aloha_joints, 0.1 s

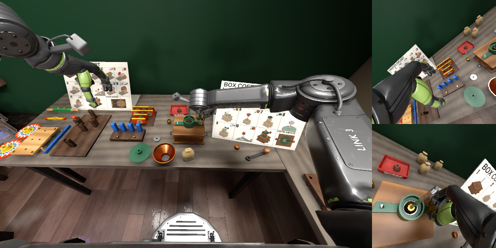R joints 99 19 -109 94 -120 81 -74, 551 -73 114, 0 0 -100, 91 -43 0, 16, tips 14 31 124, 24 62 125, 6 61 125, -10 40 61, -21 40 55. L joints 123 67 -96 114 85 -82 47, 458 289 323, 0 0 -100, -100 2 0, 75, tips 15 -2 125, 24 -92 125, 7 -92 126, -10 -40 66, -21 -39 60. Torso joints 371. Base. Head 0 47. Camera 102 2 560, 69 0 -73, 0 -100 0
[2.152, 1.174, -1.667, 1.997, 1.485, -1.431, 0.815, 0.78, 0.015, -0.002, 0.125, 0.024, -0.092, 0.125, 0.007, -0.092, 0.126, -0.010, -0.040, 0.066, -0.021, -0.039, 0.060, 1.723, 0.335, -1.898, 1.639, -2.093, 1.422, -1.295, 0.16, 0.014, 0.031, 0.124, 0.024, 0.062, 0.125, 0.006, 0.061, 0.125, -0.010, 0.040, 0.061, -0.021, 0.040, 0.055, 0.371, 0.000, 0.000, 0.000, 0.004, 0.813]

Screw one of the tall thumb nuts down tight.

[2.153, 1.173, -1.667, 1.996, 1.486, -1.432, 0.816, 0.78, 0.015, -0.002, 0.125, 0.024, -0.092, 0.125, 0.007, -0.092, 0.126, -0.010, -0.040, 0.065, -0.021, -0.039, 0.060, 1.702, 0.192, -1.882, 1.447, -1.962, 1.653, -1.011, 0.01, 0.017, 0.047, 0.119, 0.023, 0.054, 0.123, 0.006, 0.053, 0.122, -0.010, 0.040, 0.059, -0.021, 0.041, 0.054, 0.370, 0.000, 0.000, 0.000, 0.004, 0.813]
